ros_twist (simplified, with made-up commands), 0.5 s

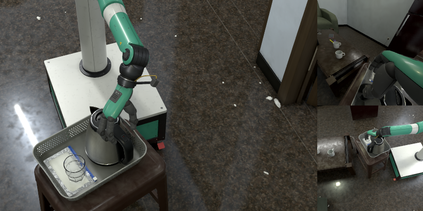R 615 -104 766, 24 8 -97, 32 -95 0, 68, tips 21 14 153, 30 102 155, 6 102 155. Camera 1616 -412 2230, -57 25 -78, 37 93 3

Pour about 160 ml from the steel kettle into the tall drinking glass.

twist: {linear: {x: -0.050, y: 0.003, z: -0.116}, angular: {x: 0.00, y: 0.00, z: 0.05}}
gripper: {position: 0.059}
thumb: {thumb_x: 0.000, thumb_y: 0.013, thumb_z: 0.000}
index: {index_x: 0.000, index_y: -0.010, index_z: 0.000}
middle: {middle_x: 0.000, middle_y: -0.012, middle_z: 0.000}
